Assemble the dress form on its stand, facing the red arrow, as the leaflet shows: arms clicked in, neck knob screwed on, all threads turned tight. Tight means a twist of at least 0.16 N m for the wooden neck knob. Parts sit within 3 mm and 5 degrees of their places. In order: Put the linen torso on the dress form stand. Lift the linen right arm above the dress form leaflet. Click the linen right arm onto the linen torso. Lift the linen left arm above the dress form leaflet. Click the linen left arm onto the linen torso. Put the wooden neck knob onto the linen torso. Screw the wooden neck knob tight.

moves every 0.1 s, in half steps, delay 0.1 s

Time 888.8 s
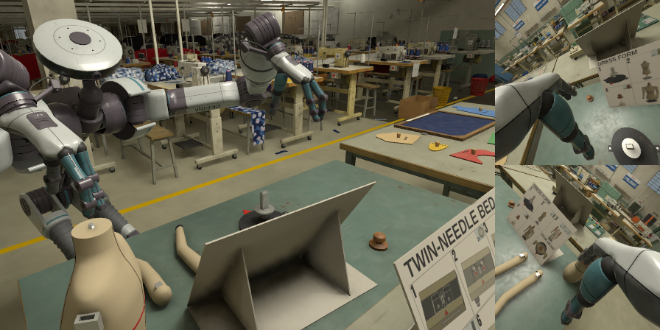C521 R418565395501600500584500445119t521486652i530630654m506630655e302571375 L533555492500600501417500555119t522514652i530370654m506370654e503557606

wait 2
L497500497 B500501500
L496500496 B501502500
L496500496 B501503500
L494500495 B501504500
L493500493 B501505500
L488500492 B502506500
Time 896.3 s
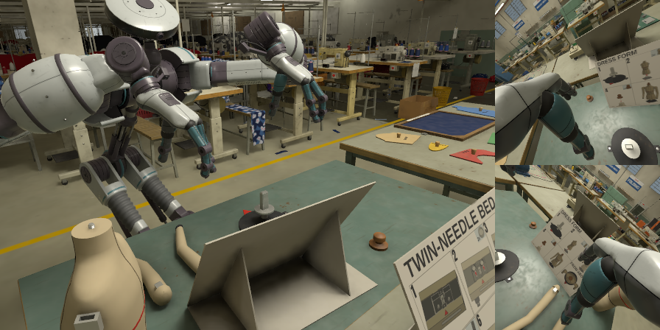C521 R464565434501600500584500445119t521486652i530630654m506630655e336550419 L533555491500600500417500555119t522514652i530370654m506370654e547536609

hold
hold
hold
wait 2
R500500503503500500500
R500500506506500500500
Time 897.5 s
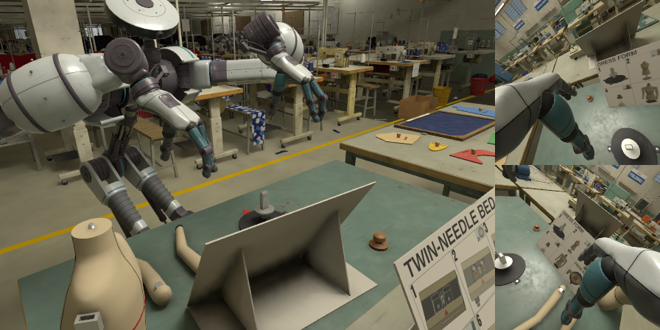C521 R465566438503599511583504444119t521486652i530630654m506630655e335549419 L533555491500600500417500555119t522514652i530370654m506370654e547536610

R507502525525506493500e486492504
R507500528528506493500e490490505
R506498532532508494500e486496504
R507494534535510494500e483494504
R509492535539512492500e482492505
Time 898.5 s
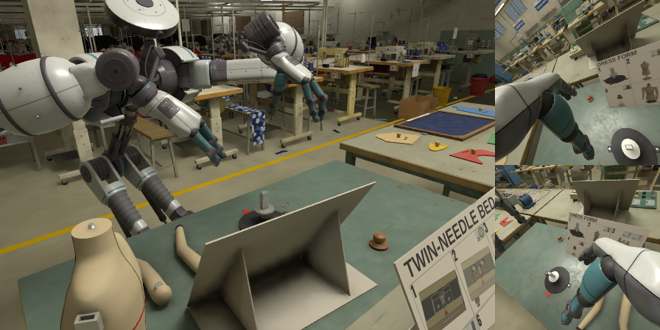C521 R470560457521570568573535441119t521486652i530630654m506630655e327545422 L533555491500600500417500555119t522514652i530370654m506370654e547536610

R514454518561524496500
R513448509563526495500e472486510
R516444501565528497500e471480509
R517438491569532498500
R516436477574534499500
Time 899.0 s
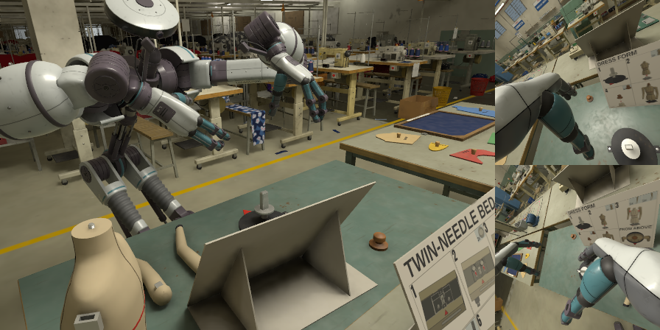C521 R475544461542523588561564454119t521486652i530630654m506630655e321542424 L533555491500600500417500555119t522514652i530370654m506370654e547536609

R515436462575534501500
R513434447577536502500
R511438434579536502500
R509442419582538502500
R504450404587538503500
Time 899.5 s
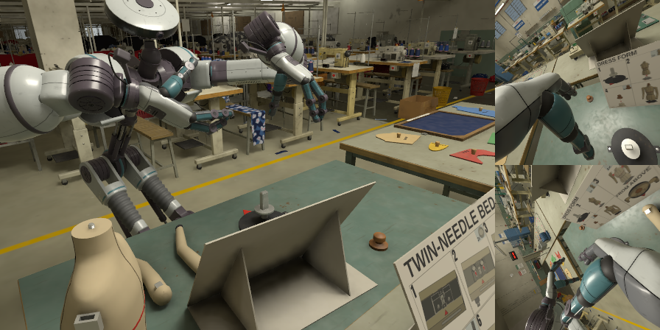C521 R480524447568466565551586492119t521486652i530630654m506630655e315540427 L533555491500600500417500555119t522514652i530370654m506370654e547536609

R498460393588538501500
R491468379588540501500
R486470366588542499500
R483460355583546492500
R480446344574550484500
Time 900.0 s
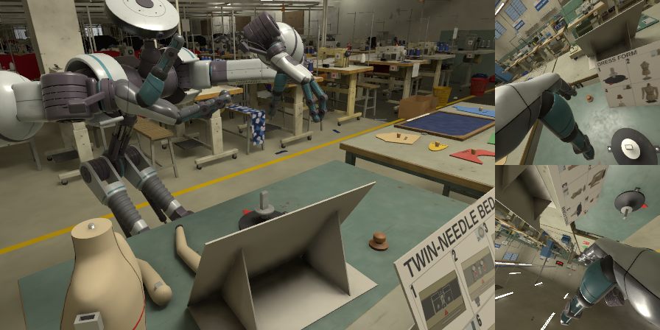C521 R479513412580440496556572540119t521486652i530630654m506630654e309536431 L533555491500600500417500555119t522514652i530370654m506370654e547536609

R475432343561552477500
R470426346551552476500
R462434355549552479500
R452448365549550482500
R447464377550546483500
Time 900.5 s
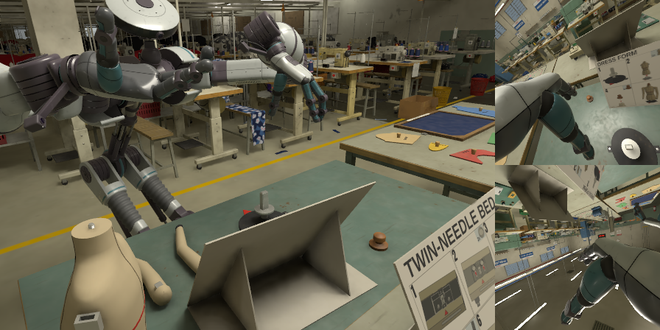C521 R469497368552447433585537538119t521486652i530630654m506630654e312538428 L533555491500600501417500555119t522514652i530370654m506370654e547536609

R442480388552544488500
R441500404555540490500
R441516419558536493500
R446532432561532496500
R452546443564528498500
